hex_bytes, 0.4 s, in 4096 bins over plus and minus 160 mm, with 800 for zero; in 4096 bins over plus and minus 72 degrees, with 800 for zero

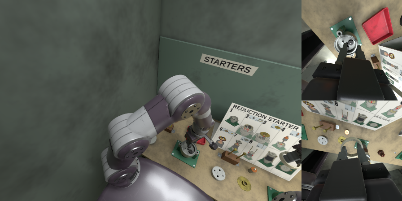R 592 548 151, 1 100 1, 100 -1 -8, 33. L 225 662 273, 2 100 2, 90 -3 42, 29. Base. Camera 794, 0 75 66, 100 0 0

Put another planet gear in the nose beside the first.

7FC80080E8038008003A0BB1A3588A76D8379AE9FE800800800
